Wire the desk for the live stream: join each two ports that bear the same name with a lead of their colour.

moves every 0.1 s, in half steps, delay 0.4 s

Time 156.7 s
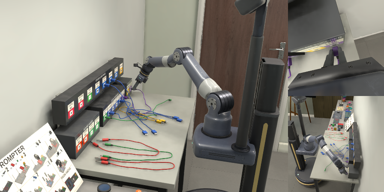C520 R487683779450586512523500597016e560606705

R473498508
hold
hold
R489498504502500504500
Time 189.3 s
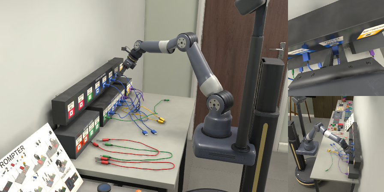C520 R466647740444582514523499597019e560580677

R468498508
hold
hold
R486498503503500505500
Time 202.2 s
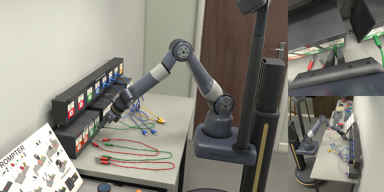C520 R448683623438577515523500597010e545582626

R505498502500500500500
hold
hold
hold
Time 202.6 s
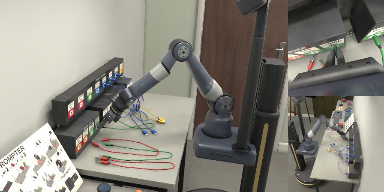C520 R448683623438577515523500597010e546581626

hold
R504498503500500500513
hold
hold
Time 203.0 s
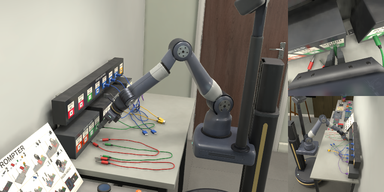C520 R448683623438577515523500597010e546581626

hold
R506494499
R512484498
R525470491500502500505
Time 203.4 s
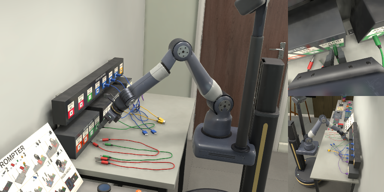C520 R448683624438577514523500597020e546581627

R537454484500506500500
R541446471500514500500
R534452454499526498500
R516470439498536496500
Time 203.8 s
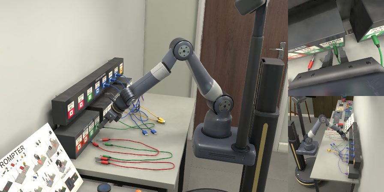C520 R450682623438577515523500597023e548580627

R496494427497540495500
R482514421497542495500
R474528423497544495500
R471536431496540497500
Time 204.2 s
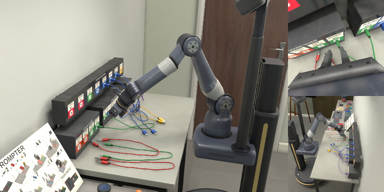C520 R457672616441578521534500594028e556574623

R472544445497532499500
R476544461497522499500
R481542483499510498500
R489532497500502500500
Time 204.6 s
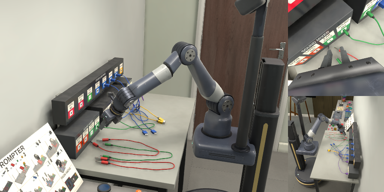C520 R454674599454581536562500579028e548584610

R495522503
R497512504
hold
hold
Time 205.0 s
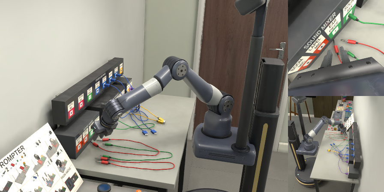C520 R449683590462582543574500567028e539598602

hold
hold
hold
R502508504498496501500
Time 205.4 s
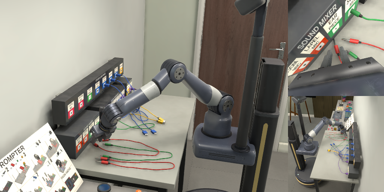C520 R448687591462582543574500567028e537600601

R501518506498492501500
R498520508
R496520509500496500500
R497516506
R500508504
R501502502
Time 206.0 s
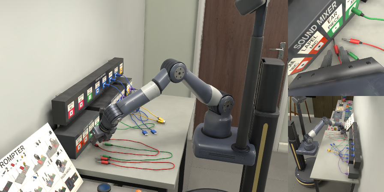C520 R448689591460582541572501569028e537600602

R501500502500500500472
hold
hold
hold
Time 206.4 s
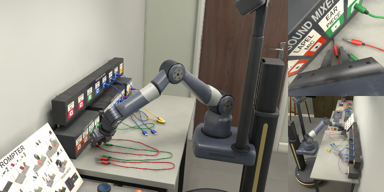C520 R447693592459582540571501570028e536602602

hold
hold
R502494492
R507486480
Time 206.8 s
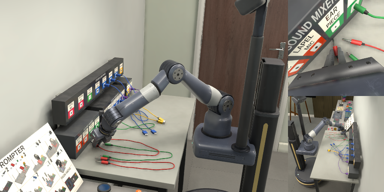C520 R447693592460582540571500570013e536602602

R512470464500498500500
R518456449500494500500
R521440443500480500500
R524424448500468500500
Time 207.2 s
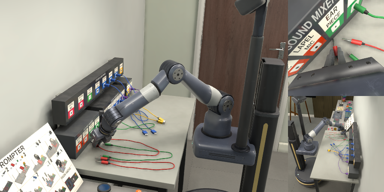C520 R447692592460582540571500570013e536602602

R525414475500462500500
R523414501500460500500
R519430522500464500500
R514458529500470500500
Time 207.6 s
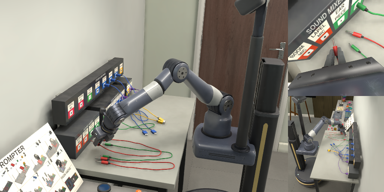C520 R450684581457582537566500575013e541598599

R505504525500474500500
R498546517500476500500
R490568510500482500500
R484572509499488498500
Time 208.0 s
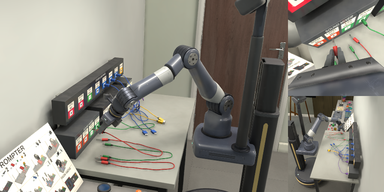C520 R455666580447582524542500591013e552583606

R481556508
R481532506498498501500
R484514504
R489504504
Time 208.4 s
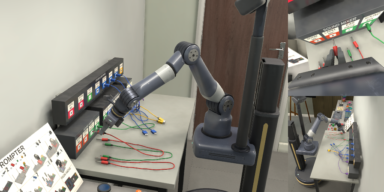C520 R454674584444582515525500597013e551582609

hold
hold
hold
hold
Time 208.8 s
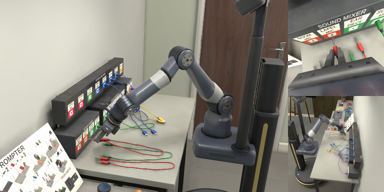C520 R450683585444582513523501597013e546587608

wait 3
R499500503
R495504503
R492502502502500499500
R490500503
R487498505
R483498507
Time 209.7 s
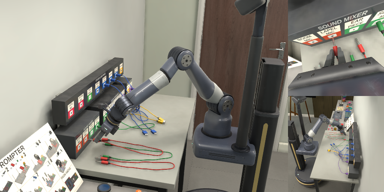C520 R449683585444582512523501597013e545587608

R481496506
R479498507
R481498506
R481498506
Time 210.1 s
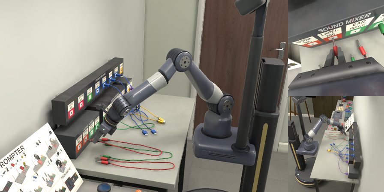C520 R446683585444582513523500597013e543589608

R478498505499498503500
R476498506500498504500
R476498506501500506500
R470498507500500509500
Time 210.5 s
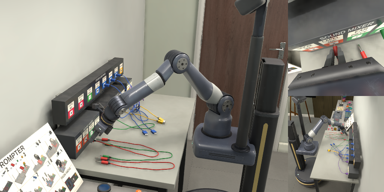C520 R442683586445582513523500597013e541592609

hold
hold
R488498502500498504500
R502498499501500502500
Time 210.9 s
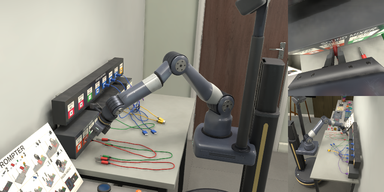C520 R440683587444582514523499597013e539593609

R504498500501500502500
hold
hold
hold
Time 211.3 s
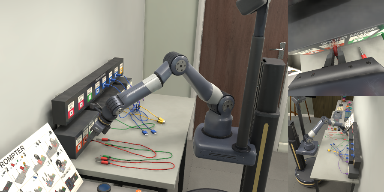C520 R440683587445582514523499597013e539593609

R503498501
hold
hold
R503498501500500500513
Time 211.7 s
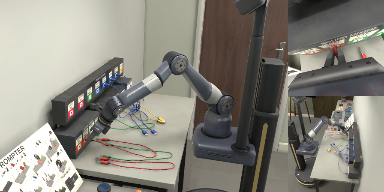C520 R440683587444582514523499597013e539593609

hold
hold
hold
R507492501
R512482498
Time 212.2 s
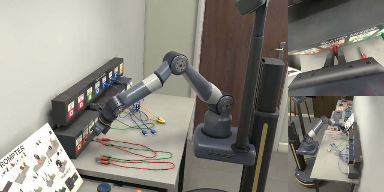C520 R440683587444582514523499597013e540593608

R525464495
R541446496500498500500
R553442505500496500500
R561452519498492501500
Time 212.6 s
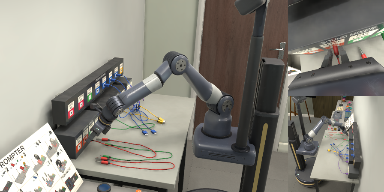C520 R440683587444582514523499597026e540593608

R558474539498490501500
R549506560499490498500
R537534568499490498500
R527552565498490501500
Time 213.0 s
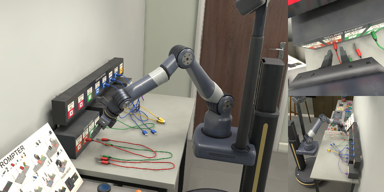C520 R448673587444582514522499598026e548584610

R514556551498492501500
R504552532
R497538515500498500500
R496524505
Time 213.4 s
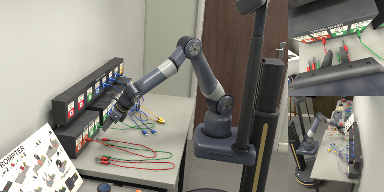C520 R458674598443582508514500599026e555576618

R496514502
hold
hold
hold
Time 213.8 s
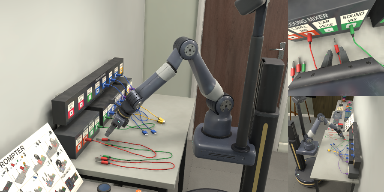C520 R459685606442581505510500600026e551578621

hold
hold
R499508503
R495518503
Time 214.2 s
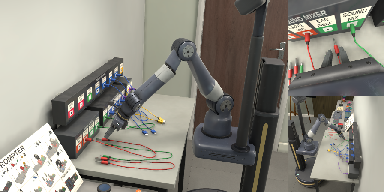C520 R458687606442581505510500600026e550579620

R493522504
R492520502
R494514501
R496510502
hold
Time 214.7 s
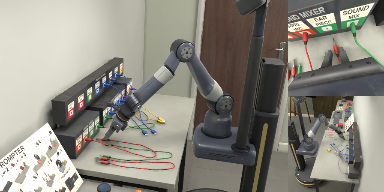C520 R458690606442582506510500600026e548581620

hold
R501500502500500500474
hold
hold
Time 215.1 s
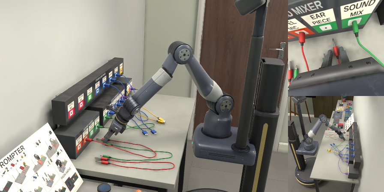C520 R456692606442581505510500600026e545583620

R503500501
hold
hold
R503488501
R507474501
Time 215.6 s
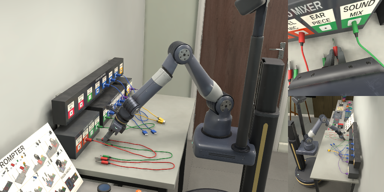C520 R456692606442581506510500599013e545583620

R525452495
R546438488
R565434481500502500500
R571436475500504500500
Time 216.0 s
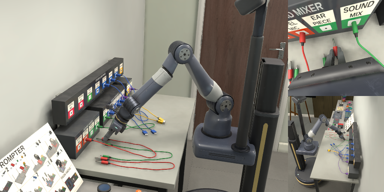C520 R456692606442582506510500600012e546583620

R551426460500506500500
R522418449499508498500
R492414440499508498500
R470420441500506500500
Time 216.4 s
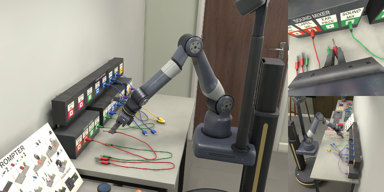C520 R467678603442581506511500599012e557574621

R454422441500506500500
R443426442500506500500
R433438452501506502500
R422452465501506502500
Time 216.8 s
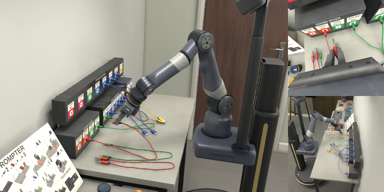C520 R470661591443582509516501599012e568569620

R414472481
R413490495498502501500
R423504506499502503500
R441510509
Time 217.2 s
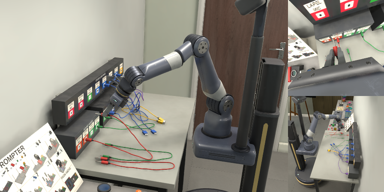C520 R457646579444582512521500598012e562573614

R462508509
R479504507
R491500505
hold
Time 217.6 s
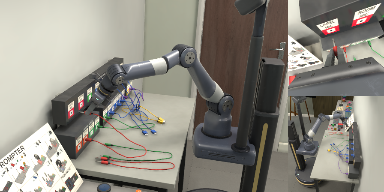C520 R440645578444582513522500597012e549584609

hold
hold
R503498501
hold
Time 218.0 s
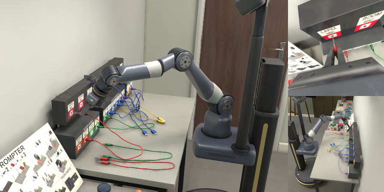C520 R435647579444582513522500597012e544589608

hold
R499500503
R496502502
R493502504498500501500
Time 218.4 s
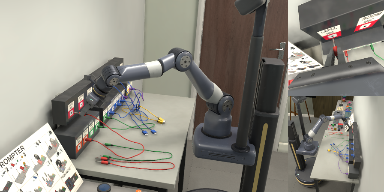C520 R435647579443581513522500597012e544588608

R491500505
R487498505
R483498507
R481498508
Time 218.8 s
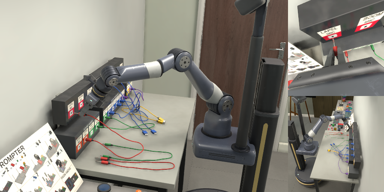C520 R434647579443581513522500597012e544589608

R481498506
R481498506
R479498507
R479498507
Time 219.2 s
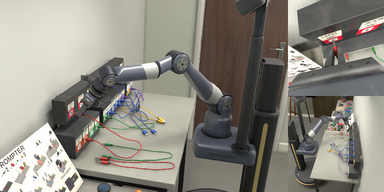C520 R431647580443581512522501597012e541591608

R476498506500500504500
R474498507502498508500
R473498508502498508500
R473498508
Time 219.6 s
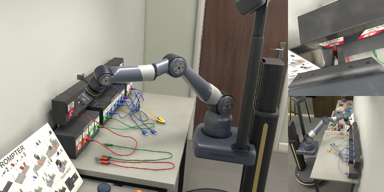C520 R427647581444582513523501597012e538596608

R472498506
hold
hold
R489498504498500505500
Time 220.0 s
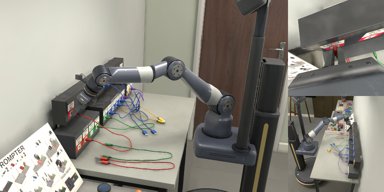C520 R425647581444582514523500597012e535599607

R503498501500500500500
R506498499
R505498502
hold
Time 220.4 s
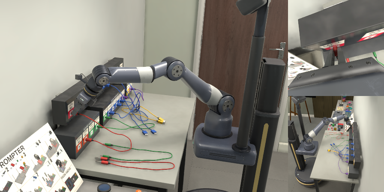C520 R425647581444582514523499597012e535600607

hold
hold
R504498500500500500513
hold
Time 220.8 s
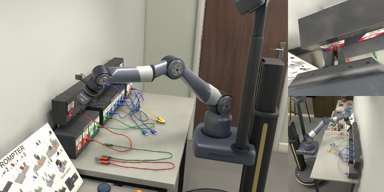C520 R425647581444582514523499597012e536598607

hold
hold
R504490503
R507478501
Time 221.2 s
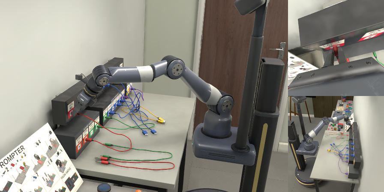C520 R426647581444582514523499597020e536598607

R522460495500500500488
R545444487
R570444478
R591458466
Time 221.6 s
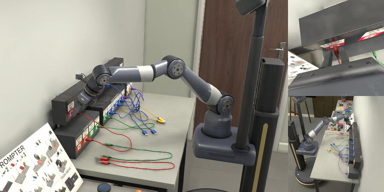C520 R426646581444582514523499597025e536597607

R601482460500502500500
R603500459
R598522462
R586546466497502499500
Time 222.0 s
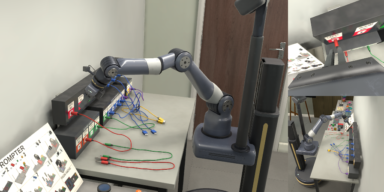C520 R437636577444582514523499597013e544589608

R567570472
R547590481
R528602489
R513608495
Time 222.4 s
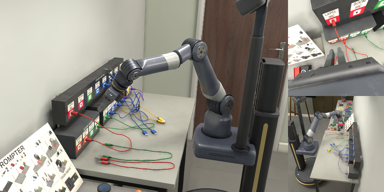C520 R459638569444582514524499597013e559577608

R502608499
R493602504498502501500
R489588506498502501504
R491572505500500500500
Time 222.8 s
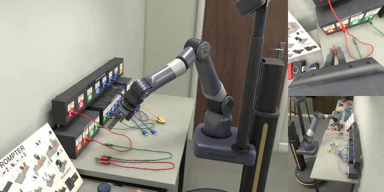C520 R467659565444582514524500597013e562576605

R493552504
R495530503
R498514501
R501504502
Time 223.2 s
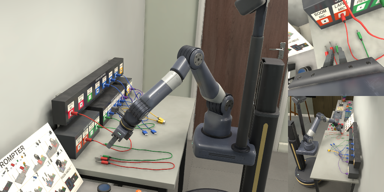C520 R466680565444582514526501597017e555584600

hold
hold
hold
hold
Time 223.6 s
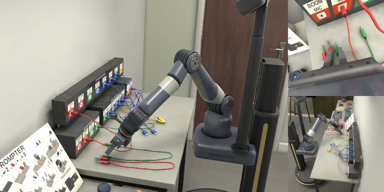C520 R465687565444582514525500597017e551588598

R497508504
R494520506
R492524507
R494520506
R496516505
R496510502
